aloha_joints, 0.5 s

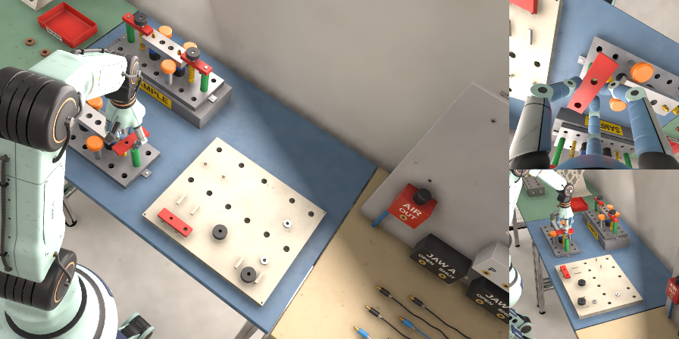R joints -22 10 116 -5 49 -58, 369 141 142, -2 -3 -100, 12 99 -3, 24, tips 0 -29 147, 11 9 144, -14 9 144. Torso joints 280. Base. Camera -61 -377 1149, 48 18 -86, 57 -81 16
[-0.378, 0.176, 2.019, -0.094, 0.857, -1.015, 0.17, 0.000, -0.029, 0.147, 0.011, 0.009, 0.144, -0.014, 0.009, 0.144, 0.280, 0.000, 0.000, 0.000]

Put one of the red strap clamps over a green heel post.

[-0.637, 0.263, 1.816, -0.141, 0.986, -1.512, 0.06, 0.000, -0.008, 0.139, 0.010, -0.005, 0.141, -0.014, -0.002, 0.141, 0.280, 0.000, 0.000, 0.000]
